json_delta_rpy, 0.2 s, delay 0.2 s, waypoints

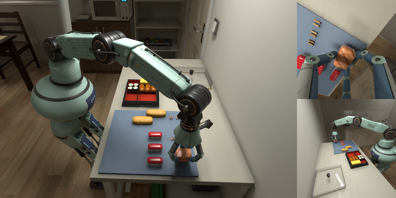R 540 -428 67, 0 0 -100, -1 -100 0, 49, tips 0 -33 146, 27 16 146, -28 17 146. Base. Camera 424 -834 641, -2 79 -62, 100 3 0

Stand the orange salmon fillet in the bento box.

{"arm": {"position": {"x": -16.3, "y": 37.2, "z": 15.8}, "rotation": {"roll": 0.3, "pitch": 0.1, "yaw": -0.9}, "grip": 0.24, "thumb": {"thumb_x": 0.0, "thumb_y": 7.5, "thumb_z": -1.9}, "index": {"index_x": -6.3, "index_y": -5.5, "index_z": -2.0}, "middle": {"middle_x": 6.5, "middle_y": -4.6, "middle_z": -2.2}}, "base": {"forward": -0.5, "left": 0.3, "turn_left": 0.0}}
